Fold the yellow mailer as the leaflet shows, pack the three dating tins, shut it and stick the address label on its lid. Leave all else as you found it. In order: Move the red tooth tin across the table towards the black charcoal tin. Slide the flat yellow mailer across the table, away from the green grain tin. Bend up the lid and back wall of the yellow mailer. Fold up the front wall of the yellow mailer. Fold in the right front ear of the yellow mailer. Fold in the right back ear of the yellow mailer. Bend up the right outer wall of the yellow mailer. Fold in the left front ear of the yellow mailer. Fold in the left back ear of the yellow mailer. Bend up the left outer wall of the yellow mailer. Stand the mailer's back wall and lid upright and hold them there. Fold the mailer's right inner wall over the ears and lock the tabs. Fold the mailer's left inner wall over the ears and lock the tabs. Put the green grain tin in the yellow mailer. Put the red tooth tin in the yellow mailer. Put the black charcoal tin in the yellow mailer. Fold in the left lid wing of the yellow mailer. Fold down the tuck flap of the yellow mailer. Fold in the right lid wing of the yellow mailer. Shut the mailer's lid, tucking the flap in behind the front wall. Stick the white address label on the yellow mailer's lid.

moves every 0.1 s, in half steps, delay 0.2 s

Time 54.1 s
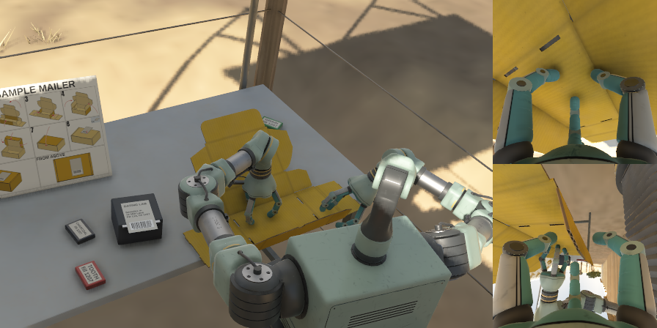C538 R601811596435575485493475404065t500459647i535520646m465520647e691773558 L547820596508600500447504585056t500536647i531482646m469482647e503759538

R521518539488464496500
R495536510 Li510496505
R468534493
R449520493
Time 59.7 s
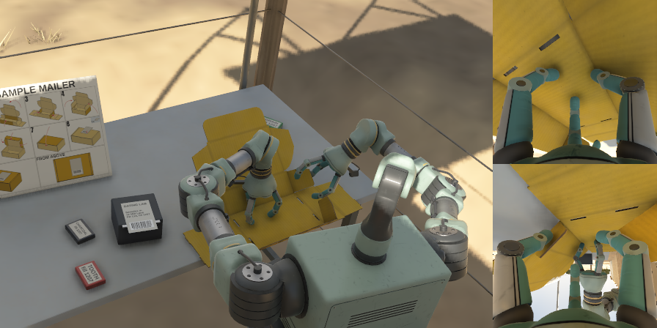C538 R582807620435574484485467407074t500454647i538523647m461522647e664770574 L547820597508600500447505585056t500536647i532482646m469482647e503759538

R418516479
R426528489500494500500
R437540495
R455540499
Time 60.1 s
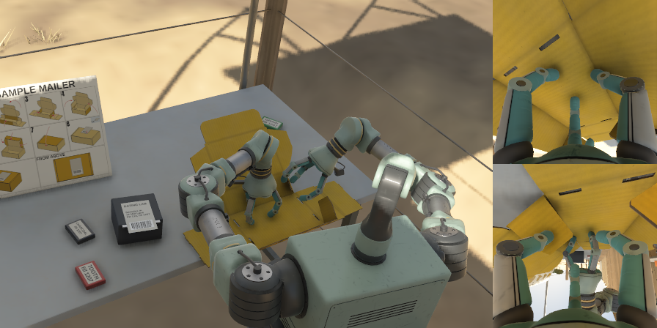C538 R571806614437574478494467406073t500456646i538523647m461522647e656770577 L547820597509600500448505585056t500536647i531482646m469482647e503759538

R472530500t500500501
R496504499t500499501
R519470495
R543444489
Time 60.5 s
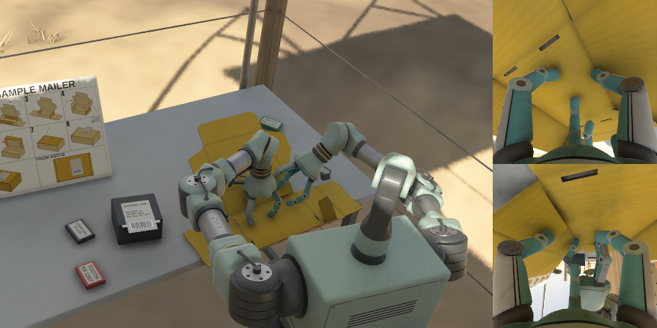C538 R563811614437574477496467406072t500457646i538523647m461522647e649772577 L547820597509600500448505585056t500536647i531482646m469482647e503759538

R559430487t500498500 Li516491504
R573426484
R583428482t500499500
R576440485
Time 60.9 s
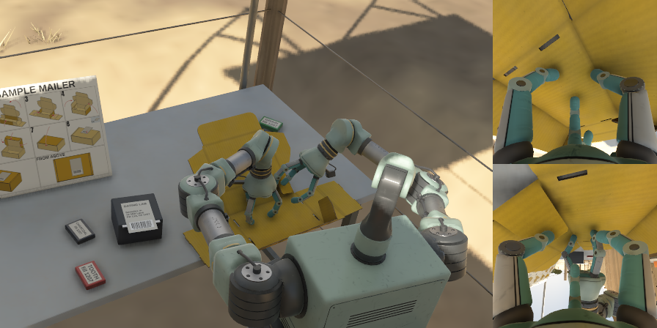C538 R567806613437574477495467406073t500456647i538523647m461522647e654770577 L547820597509600500448505585056t500536647i531482646m469482647e503759538

R552460490
hold
hold
hold
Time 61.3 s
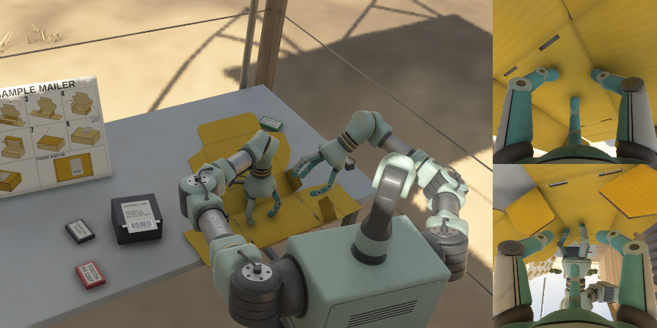C538 R579796610437574478495467406074t500455647i538523647m461522647e665765575 L547820597508600500448505585056t500536647i532482646m469482647e503759538

hold
hold
hold
R533494509515480505500
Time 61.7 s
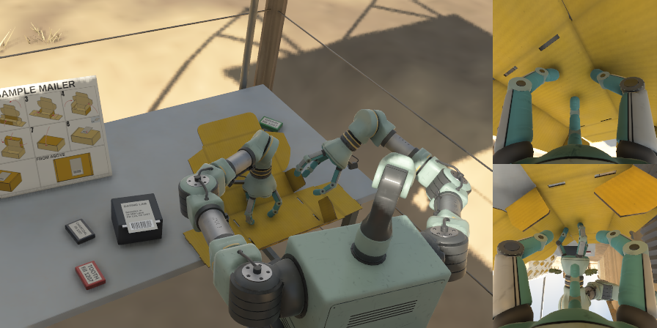C538 R580795610437574477495467406074t500455647i538523647m461522647e666765575 L547820597509600500448505585056t500536647i532482646m469482647e503759538

R569490520531460514500
R600488529544444520500
R613492529549438523500
R614506514551436524500
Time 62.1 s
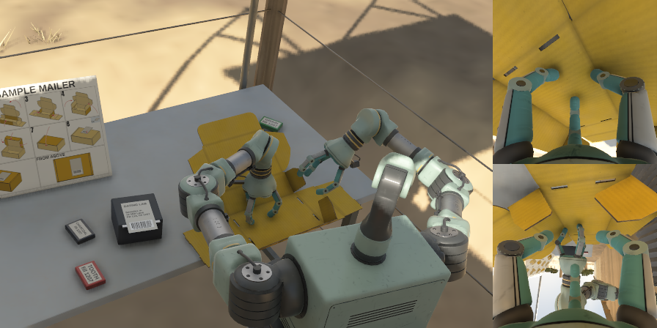C538 R584795611437574477503472404074t500455647i538523647m461522647e668763575 L547820597509600500448505585056t500536647i531482646m469482647e503759538

R613524495552434526500
R610548475552436526500
R603566462549440525500
R596578459547444523500
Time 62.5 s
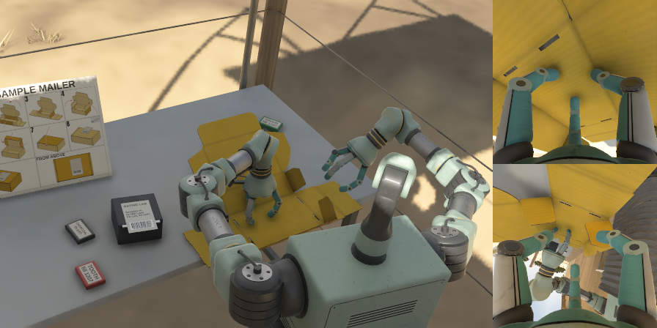C538 R601795614436573475537500407074t500455647i538523647m461522647e678761571 L547820597508600500448505585056t500536647i532482646m469482647e503759538

R584586461541450524500
R560594472527464522500
R535598485514480520500
R509582507504492516500
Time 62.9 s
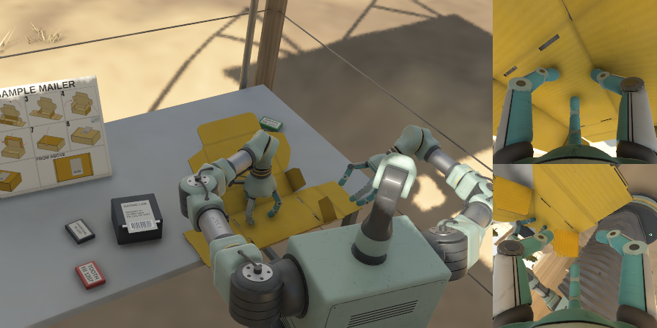C538 R617806609435571473561528426074t500455647i538523647m461522647e689764563 L547820597508600500448505585056t500536647i532482646m469482647e503759538

R490556525498498511500
R476530541 Li516490504
R468506546
R469464539496500499500
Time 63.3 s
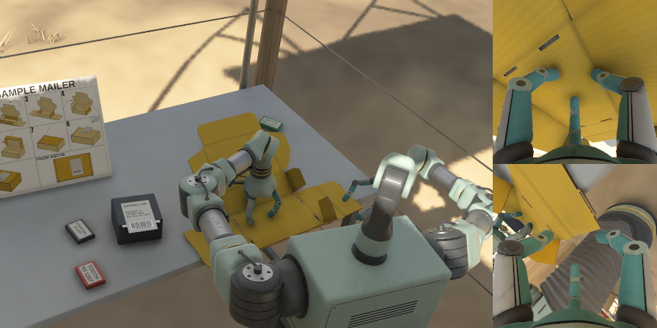C538 R621819608430566471564538433074t500455647i538523647m461522647e688770561 L547820597508600500448505585056t500536647i532482646m469482647e503759538

R472422527492502496500
R468390512489502493500
R460380500485504493500
R445382490484504491500 Lt500500499
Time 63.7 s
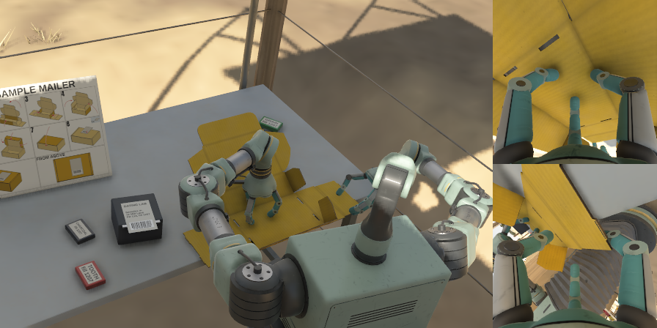C538 R616817614430564469563537432074t500455647i538523647m461522647e681769566 L547820597508600499448505585056t500536647i532482646m469482647e503759538

R431388480482504492500
R415402471481504490500i499498499
R403416463481504490500i498497499 Lt500500501i515490504
R391436457481504490500e446494528 Lt500500501
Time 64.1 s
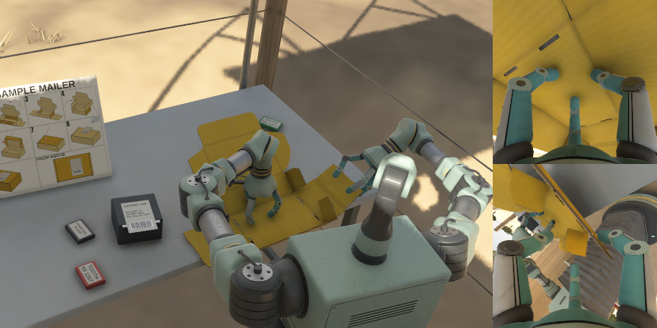C538 R609799614432564466563529428075t500455647i540524647m461522647e679762570 L547820597509600499448505585056t500536646i532482646m469482647e503759538

R384456451481504490500e439508526
R379478448481504490500
R383496449481504490500i497498500
R412504462486502492500
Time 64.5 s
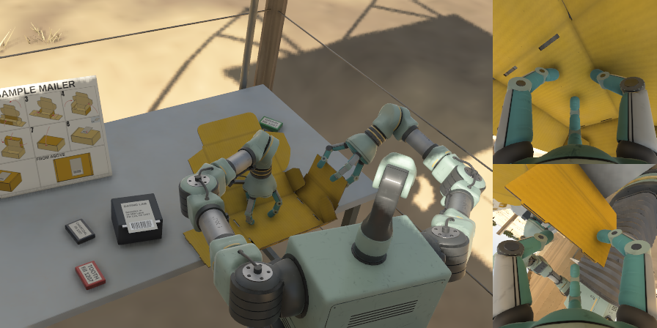C538 R594788608434565461563518424075t500455647i540523646m461522647e672760574 L547820597509600500448505585056t500536646i532482646m469482647e503759538

R449500478 Lt500501501
R485472495i497497500
R508442504
R520418508i496497500 Li514490504
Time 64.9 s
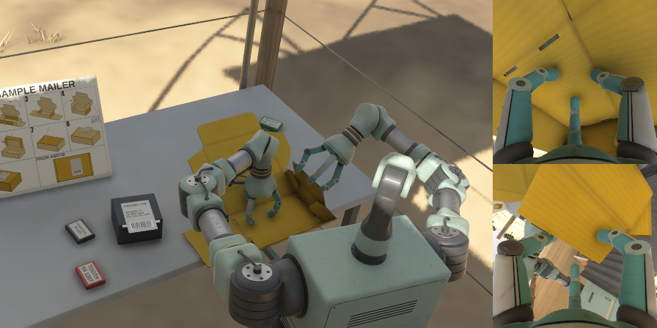C538 R580788602437565456563508422075t500455647i541524646m461522647e664762577 L547820597509600500448505585056t500535646i532482646m469482647e503759538

R522416507502502495500t500504500i495498500m504498500 Lt500502500
R503466503511504471500t500505500m504497500
R480526497522506443500t500505500i495499500m504497500
R457578494533508420500t500505500i496498500m504497500
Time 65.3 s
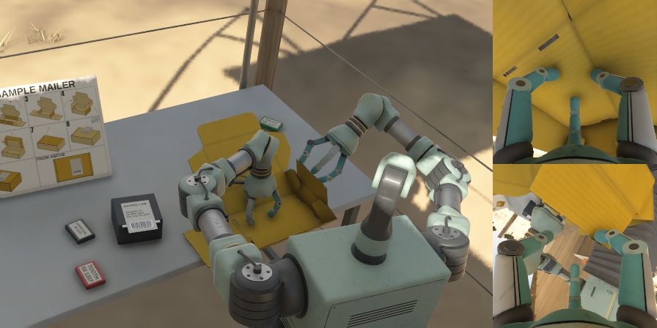C538 R582778603437565457562508422071t500456647i537520646m462522647e664757578 L547820597508600500448504585056t500535647i532482646m469482647e503759538

R450602491538510412500t500505500i496498500m505498500
R450612493539512415500t500505500i496498500m505498500
R457616494536510429500t500505500i496498500m505498500
R470618494527508452500t500503499m503498499
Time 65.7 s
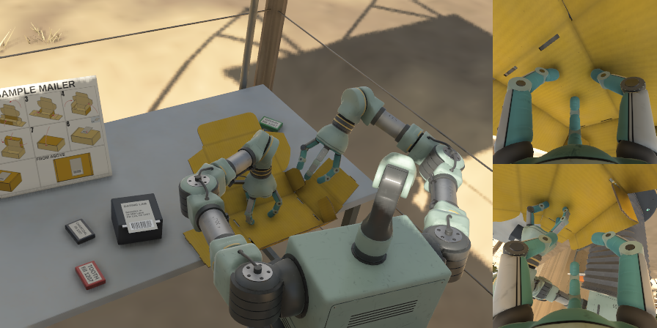C538 R578786602462587468561497420059t500462647i532518646m467519647e656749581 L547820597509600499448505585056t500537646i532482646m469482647e503759538

R481620494516504473500t500511496i486492495m514492495
R490618495t500504499i496498499m504497499 Lt500500501
R494612496t500510498i488493496m512493496
R497594497t500496502i506503502m494503502
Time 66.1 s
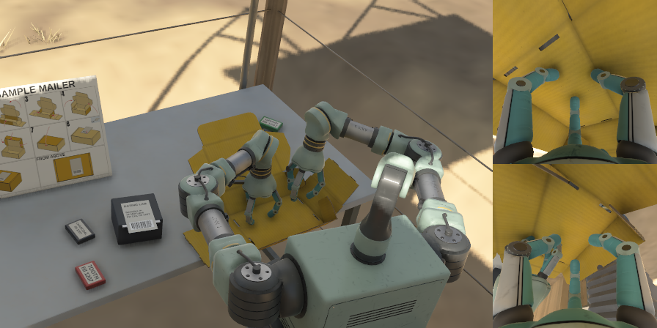C538 R574804602490598484555492417045t500469645i526515646m474515645e644750583 L547820597509600499448505585056t500537646i532482646m469482647e504759538

R497572499
R499544498i508504503m492504503 Li514489505
R499522498
Rt500496502i503501502
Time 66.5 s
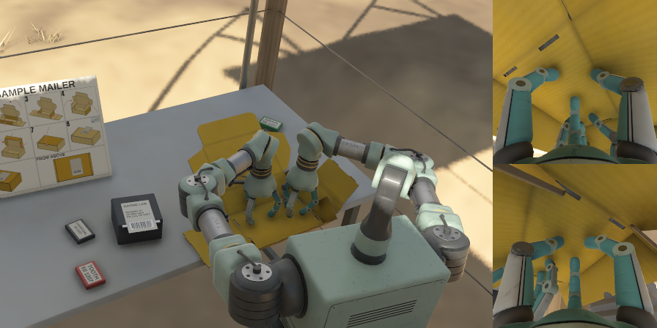C538 R573820602492598485555491417040t500471646i524514645m476514645e642759582 L547820597508600500448505585056t500536647i532482646m469482647e503759538

R499520498t500495502i504502502
Li515488504
Rt500494502i505502503 Lt500500499
Rt500493503 L500528494t500499499
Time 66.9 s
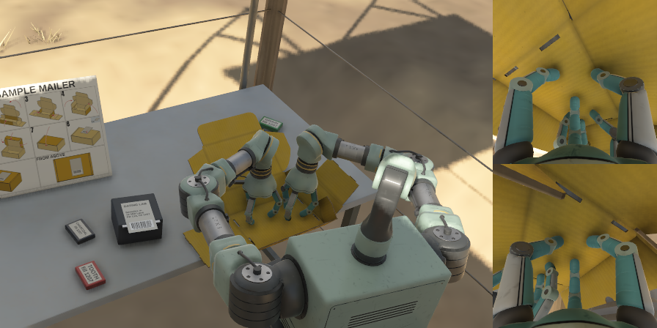C538 R573820602492599486554493416043t500472645i525515645m473515647e642759582 L547820596509600500448505585056t500537647i531483647m469482647e503759538

Rt500492503i506502503 L500504494
Rt500491503i507502504 L500472494
L505428492
Rt500489503i508502504 L512390485i512490501
Rt500488503 L518376468i494504498
Rt500487504i509502504 L517392443i488509497
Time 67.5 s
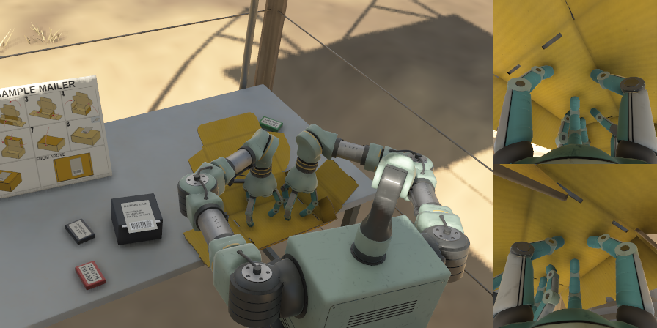C538 R573820602492599486554492416043t500473645i525516645m473515647e642759582 L547818596509600499448506585065t500536646i542474651m469482647e502757538

Ri510502504 L499430411i488509497
Rt500487503 L475464386
Rt500486503i511503504 L452490368e395518440
Ri512503504 L438500361e389526428
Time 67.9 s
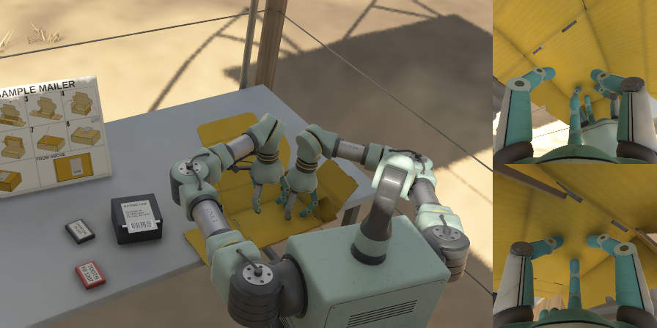C538 R573820602492599486554492416043t500471646i525515646m473515647e642759582 L550801589510599501448505585058t500536646i534479648m469482647e497748537

Rt500486503i512504504 L431506359e395528423
Ri512504504 L432508365499498498500t500504501i503499500m496498500
Ri513504504 L447506402503488486500t500509501i507496500m492495500
L465502445506474470500t500508500
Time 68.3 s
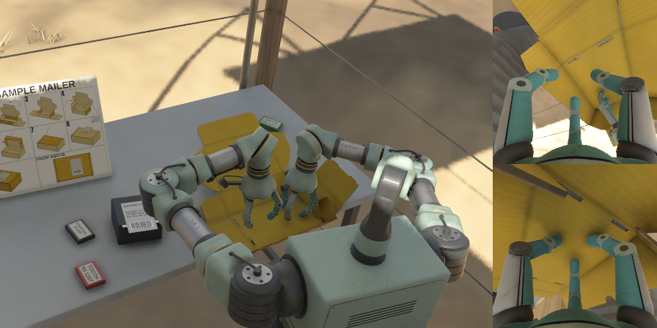C538 R573820602492599486554492416045t500469646i525515646m473515647e642759582 L542800569510599501448504585056t500536646i531481647m469482647e480750527

Rt500488503 L476502475510464458500m495497500
Ri513504504 L477508485513460453500
Ri514504504 L476516486514458452500
L474522486514458452500
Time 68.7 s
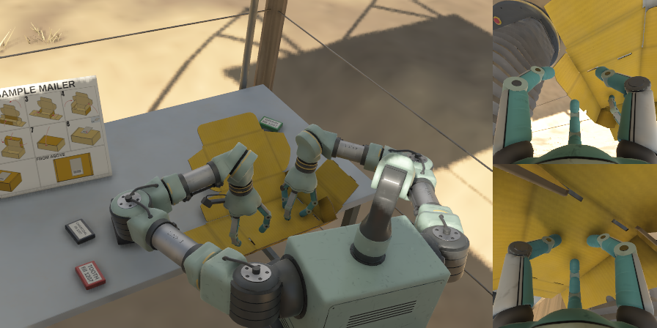C538 R573820602492599486554493416046t500468646i526515646m473515647e642759582 L535800557521598506440508580072t500544647i538478647m462478647e467758514

L474530486516458450500
Rt500490502i514505503 L474540488514458452500
Ri515505503 L477554489514462457500
Rt500491502 L483564494512468464500
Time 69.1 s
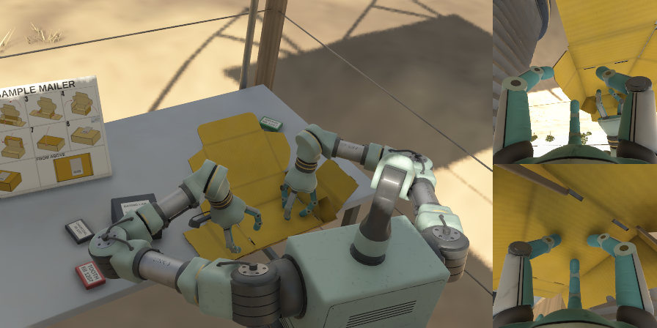C538 R573820602492599486554493416047t500467647i526515647m473515647e642759582 L532803555543588520428520566073t500545647i538478647m461477647e459773497

L503562503508478476500
Rt500492502 L521552518
L532528535
Ri515505503 L529506549
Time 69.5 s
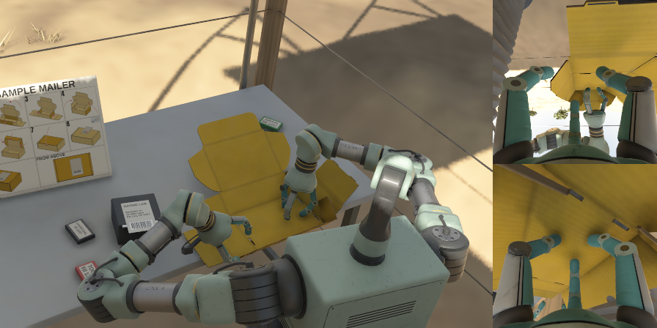C538 R573820602492599486554493416047t500467647i527516646m473515647e642759582 L530811554555576535422532554073t500545647i538478647m461477647e458786480

Rt500493502 L509484560500500500500
Ri516504503 L493470569
Rt500493502 L496460576
Rt500494502 L510458579i500501499
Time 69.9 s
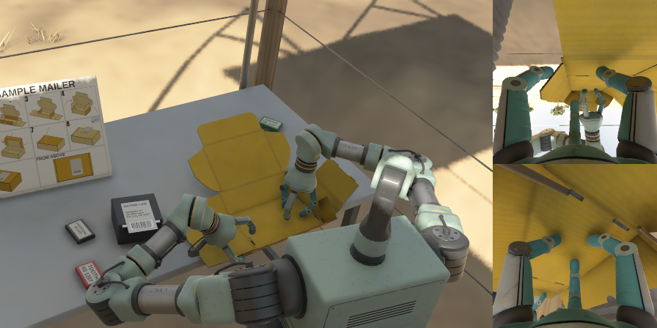C538 R573820602492599486554493416047t500468647i527516646m473515647e642759582 L533815560556574536422533553074t500545647i539477647m461477647e462790484

L535460579i499501499
L553466574i498500499
Rt500494502i517504503 L573476559i497500500
L585488539
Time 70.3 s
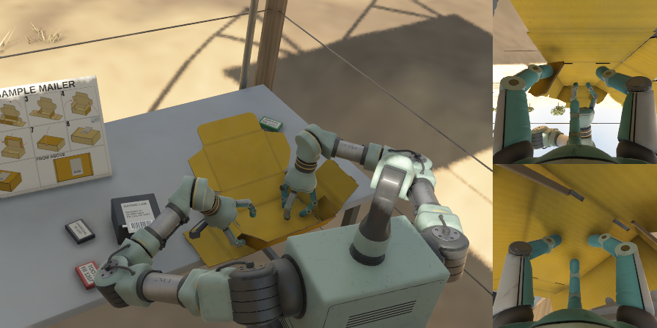C538 R572820602492599486554493416047t500468647i527516646m473515647e642759582 L534809572556574536422533553075t500545647i541478647m461477647e465786495

L589498521i497499500
Rt500494502i517503504 L586510507i497499500
Rt500495502 L576522498
L562532490i498498500
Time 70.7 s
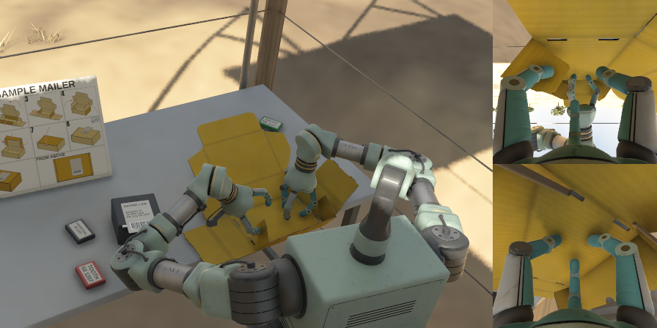C538 R572820602492599486554493416047t500468647i527517646m473515647e642759582 L545806580556575536422533553074t500545647i540479646m461477647e473786506

Rt500495501 L543528491
Ri518503503 L521514494
L490492508
Ri518503503 L462472518i501499500
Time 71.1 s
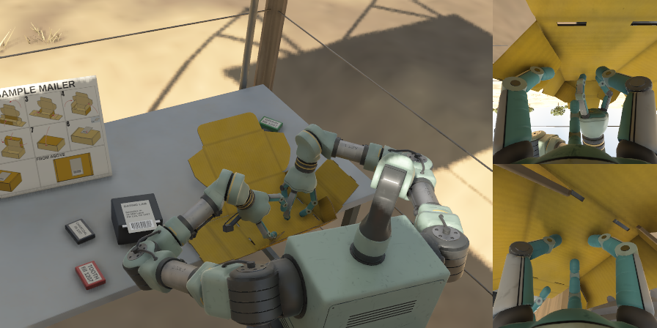C538 R572820602492599486554493416047t500468647i527516646m473515647e642759582 L555810579556575536422533553073t500545647i537477646m461477647e478789509

L442452521
Rt500496502i519502504 L433438516i502500500
L430426502
L432424489
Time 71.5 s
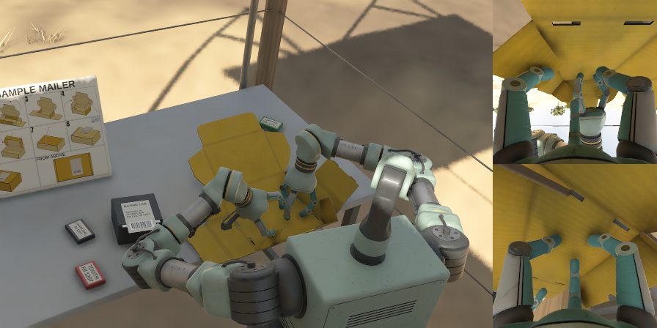C538 R572820602492599486554493416047t500468646i527516646m473515647e641759582 L552808581556575536422533553073t500545647i537477646m461477647e477787509

Rt500496501 L450440486i501500500
hold
hold
Rt500497501
